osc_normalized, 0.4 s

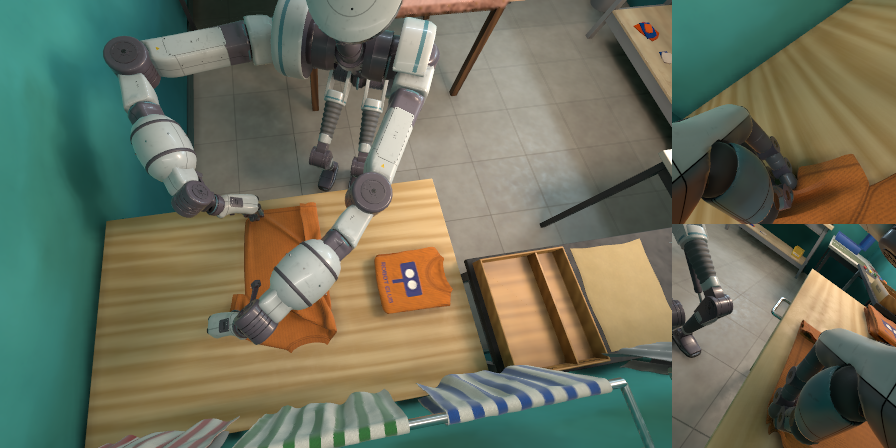R 641 -220 801, 0 0 -100, -40 92 0, 0, tips 21 55 152, 32 62 155, 7 59 154. L 1001 -148 800, 0 1 -100, -41 91 1, 0, tips 21 -56 150, 31 -69 153, 6 -68 153. Base. Camera 952 138 1814, -33 -5 -94, -25 97 3

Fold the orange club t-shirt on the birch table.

[-0.002, 0.006, 0.046, 0.000, 0.000, 0.000, 1.00, 0.000, 0.000, 0.000, 0.000, 0.000, 0.000, 0.000, 0.000, 0.000, -0.004, 0.013, 0.070, 0.000, 0.000, 0.000, 1.00, 0.000, 0.000, 0.000, -0.003, 0.006, 0.000, 0.000, 0.000, 0.000, 0.000, 0.000, 0.000]
